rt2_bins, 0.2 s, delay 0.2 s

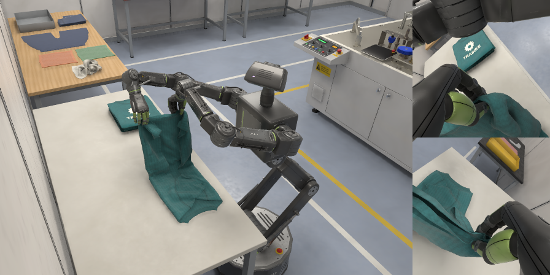R 557 -247 314, 0 1 -100, 0 100 1, 0, tips 17 40 124, 21 57 126, 6 53 126, -13 47 121, -28 49 110. L 367 -243 315, -1 2 -100, 0 100 2, 0, tips 16 -43 122, 21 -57 127, 3 -54 125, -13 -47 122, -28 -49 109. Base. Camera 984 1186 1274, -39 -72 -58, -89 46 2

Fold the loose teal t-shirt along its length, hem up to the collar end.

0 129 122 115 128 128 128 255 128 128 128 128 128 128 128 128 128 128 128 128 128 128 128 128 121 115 128 128 128 255 128 128 128 128 128 128 128 128 128 128 128 128 128 128 128 128 128 128
